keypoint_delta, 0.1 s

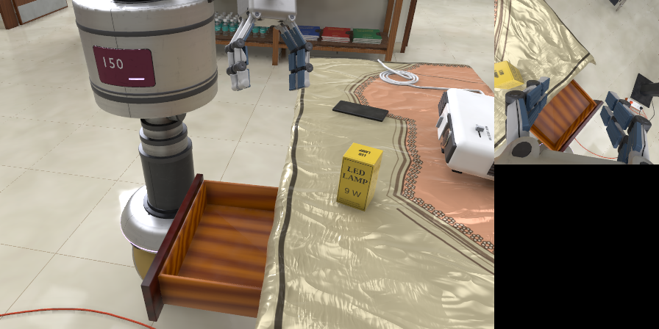R 37 245 614, 5 87 -49, -91 -17 -38, 95. Camera 1237, 0 55 83, 100 1 0

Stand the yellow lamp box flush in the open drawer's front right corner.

R517507500519498534533514502
